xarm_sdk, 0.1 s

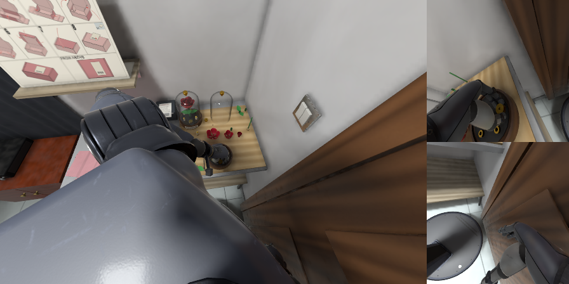R 152 -164 807, -43 0 -90, 89 15 -42, 96, tips 15 -12 123, 21 106 124, 4 106 125, -13 107 122, -28 104 102. L 295 242 855, 1 1 -100, -94 34 0, 15, tips 15 -30 125, 24 -60 126, 7 -61 125, -10 -41 59, -21 -40 53. Base. Head 51 60. Camera 91 52 1537, 32 38 -87, 77 -63 0
right.set_servo_cartesian([152.3, -163.6, 806.8, -154.8, -3.8, 97.6])
right.set_gripper_position(850)
right.move_thumb(14.9, -12.0, 123.1)
right.move_index(21.1, 105.7, 124.2)
right.move_middle(3.9, 106.3, 125.3)
right.move_ring(-12.6, 106.7, 121.6)
right.move_little(-28.2, 104.4, 102.2)
left.set_servo_cartesian([294.5, 242.4, 854.6, -179.9, 0.8, -109.7])
left.set_gripper_position(132)
left.move_thumb(15.2, -30.5, 124.8)
left.move_index(24.1, -60.1, 125.7)
left.move_middle(6.5, -60.7, 125.3)
left.move_ring(-9.7, -40.8, 58.6)
left.move_little(-21.2, -39.9, 53.3)
base.move(0.0, 0.0, 0.0)
head.move(50.7, 60.2)

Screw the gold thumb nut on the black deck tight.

right.set_servo_cartesian([152.8, -163.7, 806.8, -154.8, -3.8, 97.6])
left.set_servo_cartesian([293.8, 243.2, 851.8, -180.0, 0.5, -119.6])
left.set_gripper_position(1)
left.move_thumb(16.1, -43.0, 121.7)
left.move_index(22.8, -54.3, 124.0)
left.move_middle(6.3, -54.9, 123.3)
left.move_ring(-9.8, -41.7, 56.9)
left.move_little(-21.2, -40.9, 52.1)
head.move(50.6, 60.2)
